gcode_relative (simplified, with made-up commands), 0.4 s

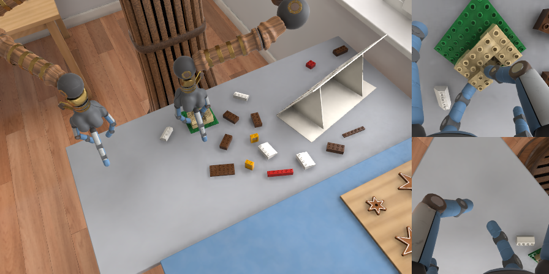R 388 -480 123, 0 0 -100, 5 100 0, 41, tips 0 -30 179, 146 0 157, 0 30 179, -146 0 157. L 429 -105 54, 0 0 -100, 5 100 0, 26, tips 0 22 178, 115 0 177, 0 -23 178, -116 0 177. Base. Camera 1342 -357 1197, -56 18 -81, 42 90 -9

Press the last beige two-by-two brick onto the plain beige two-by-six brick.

T1 G91 G1 X0.0 Y0.0 Z0.0 A0.0 B0.0 C0.0 S41.4
T2 G91 G1 X-1.2 Y-0.1 Z-5.6 A-0.4 B0.3 C0.0 S10.2
